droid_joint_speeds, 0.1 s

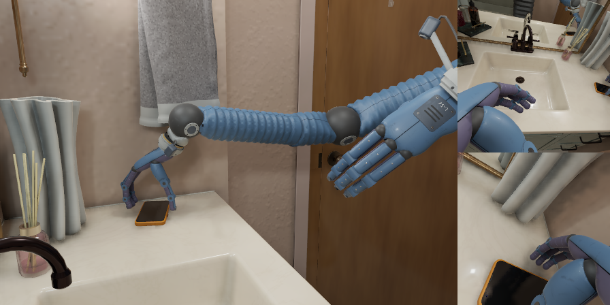R joints 61 27 -37 52 22 -71 46, 1011 -466 36, 1 5 -100, 82 -58 -2, 102, tips 15 -17 141, 23 100 142, 6 100 142, -10 101 137. L joints 51 26 -37 109 51 -84 90, 740 -1 240, -5 -76 -64, -91 -22 34, 116, tips 15 27 139, 23 -111 142, 6 -111 142, -11 -111 137. Torso joints 468. Camera 1140 469 389, -33 -91 -23, -94 35 -2

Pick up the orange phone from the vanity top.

[-0.03, -0.03, 0.00, -0.09, -0.02, 0.10, 0.00, 0.12, 0.000, 0.000, 0.000, 0.000, 0.000, 0.000, 0.000, 0.000, 0.000, 0.000, 0.000, 0.000, 0.00, 0.00, 0.00, 0.00, 0.00, 0.00, 0.00, 0.00, 0.000, 0.000, 0.000, 0.000, 0.000, 0.000, 0.000, 0.000, 0.000, 0.000, 0.000, 0.000, 0.000]
